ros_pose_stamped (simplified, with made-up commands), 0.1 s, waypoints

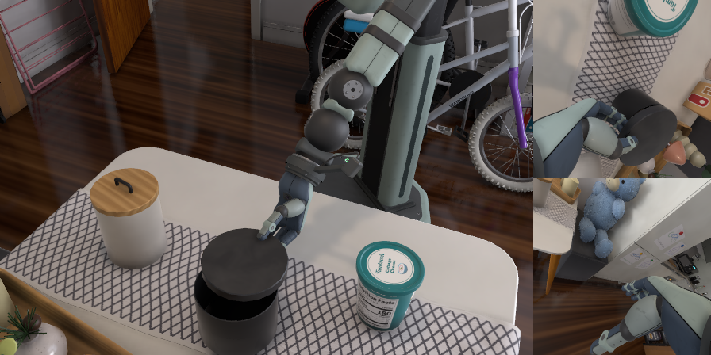R 498 -69 267, 0 0 -100, 100 0 0, 81, tips 13 -10 103, 18 89 104, 3 90 105, -11 90 102. L 564 629 116, 88 48 -3, 5 -3 100, 15, tips 13 -25 104, 17 -53 105, 4 -53 105, -11 -49 102. Camera 754 1129 683, -28 -72 -64, -93 36 0
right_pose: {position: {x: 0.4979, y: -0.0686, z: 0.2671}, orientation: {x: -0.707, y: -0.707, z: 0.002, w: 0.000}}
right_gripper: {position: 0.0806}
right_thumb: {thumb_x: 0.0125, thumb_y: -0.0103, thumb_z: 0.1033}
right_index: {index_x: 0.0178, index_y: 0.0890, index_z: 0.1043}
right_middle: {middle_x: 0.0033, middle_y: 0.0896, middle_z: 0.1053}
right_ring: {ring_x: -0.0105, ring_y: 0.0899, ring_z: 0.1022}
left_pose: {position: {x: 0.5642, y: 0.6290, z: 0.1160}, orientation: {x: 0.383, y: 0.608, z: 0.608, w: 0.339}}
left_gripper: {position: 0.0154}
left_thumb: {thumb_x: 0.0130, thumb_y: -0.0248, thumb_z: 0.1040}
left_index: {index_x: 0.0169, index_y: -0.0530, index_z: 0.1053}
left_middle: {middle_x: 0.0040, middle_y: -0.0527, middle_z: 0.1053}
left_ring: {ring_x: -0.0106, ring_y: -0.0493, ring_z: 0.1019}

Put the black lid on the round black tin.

right_pose: {position: {x: 0.4980, y: -0.0685, z: 0.2671}, orientation: {x: -0.707, y: -0.707, z: 0.001, w: 0.000}}
left_pose: {position: {x: 0.5643, y: 0.6294, z: 0.1141}, orientation: {x: 0.382, y: 0.608, z: 0.608, w: 0.340}}
left_gripper: {position: 0.0003}
left_thumb: {thumb_x: 0.0126, thumb_y: -0.0458, thumb_z: 0.0960}
left_index: {index_x: 0.0167, index_y: -0.0400, index_z: 0.1008}
left_middle: {middle_x: 0.0037, middle_y: -0.0454, middle_z: 0.1016}
left_ring: {ring_x: -0.0104, ring_y: -0.0467, ring_z: 0.1006}
